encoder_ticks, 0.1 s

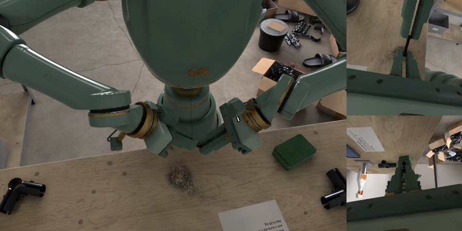R joints 106 49 -110 108 140 -50 127, 453 -94 166, -1 70 -71, -97 -18 -17, 9. L joints 74 28 -76 102 -106 60 -41, 453 -54 136, 1 -75 -66, -100 -1 -1, 8. Torso joints 366. Camera 832 -185 759, -61 10 -79, 16 99 -1
3259,2608,799,3278,3647,1481,3499,9,2887,2366,1188,3204,840,2733,1579,8,366

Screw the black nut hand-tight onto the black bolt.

3279,2602,772,3277,3663,1495,3604,24,2888,2365,1188,3204,840,2733,1579,0,366
